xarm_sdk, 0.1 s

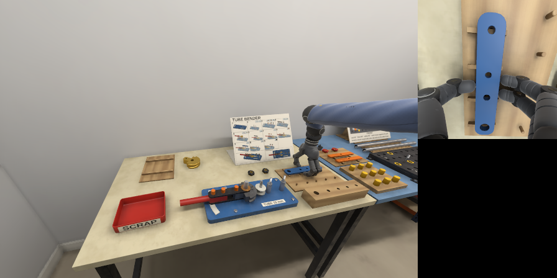R 993 -316 12, -2 -1 -100, -89 -46 2, 44, tips 0 -34 158, 15 33 160, -15 33 160. Base. Camera 147 19 585, 86 24 -45, 26 -97 0
arm.set_servo_cartesian([992.8, -315.6, 11.8, 178.7, -0.1, -62.6])
arm.set_gripper_position(247)
arm.move_thumb(0.0, -33.7, 158.3)
arm.move_index(15.2, 33.0, 160.1)
arm.move_middle(-15.2, 32.9, 160.0)
base.move(0.0, 0.0, 0.0)

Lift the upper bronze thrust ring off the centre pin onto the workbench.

arm.set_servo_cartesian([992.9, -314.9, 30.0, 178.6, -0.1, -62.6])
arm.set_gripper_position(253)
arm.move_thumb(0.0, -33.6, 158.3)
arm.move_index(15.2, 32.9, 160.1)
